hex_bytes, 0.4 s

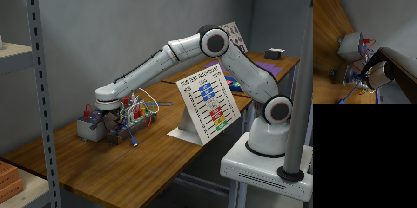R -161 598 1368, 41 75 52, -65 -16 74, 0, tips 15 51 176, 24 74 176, 9 64 90, -14 61 79, -31 59 72. Base. Camera 1560, 0 36 93, 100 -1 0

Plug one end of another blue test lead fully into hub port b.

7E780780A974B89858FFF800800800800800800800800800800800800800800800800800800
